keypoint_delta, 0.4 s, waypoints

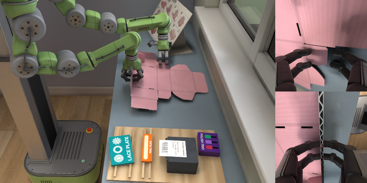R -31 837 1116, 1 99 14, -100 0 5, 0, tips 18 -6 130, 18 8 130, -18 8 129, -18 -6 130. L 147 870 1301, 3 94 -34, 6 34 94, 46, tips 18 31 131, 18 -31 131, -18 -31 131, -18 31 131. Base. Camera 1623, 0 64 77, 100 0 0

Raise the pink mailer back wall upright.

R502503500498500500498499500t500516486i500472478m500476481r500528478 L499502473501502507501500498t500500501i500499500m500501500r500500500 B500500500
